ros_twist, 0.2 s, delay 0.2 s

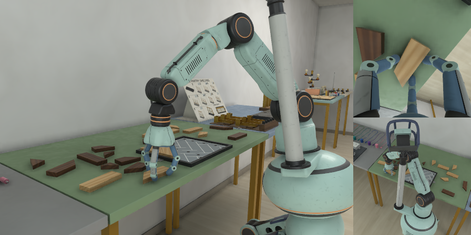R 207 498 817, 4 0 -100, -100 8 -4, 56, tips 0 -39 147, 29 17 147, -32 18 147. Base. Camera -335 1126 1130, 59 -79 -17, -80 -61 2

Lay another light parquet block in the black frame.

twist: {linear: {x: 0.000, y: 0.000, z: 0.015}, angular: {x: 0.00, y: 0.00, z: 0.00}}
gripper: {position: 0.032}
thumb: {thumb_x: 0.000, thumb_y: 0.019, thumb_z: -0.006}
index: {index_x: -0.020, index_y: -0.013, index_z: -0.008}
middle: {middle_x: 0.012, middle_y: -0.007, middle_z: -0.003}
cmd_vel: {linear: {x: 0.000, y: 0.000}, angular: {z: 0.00}}
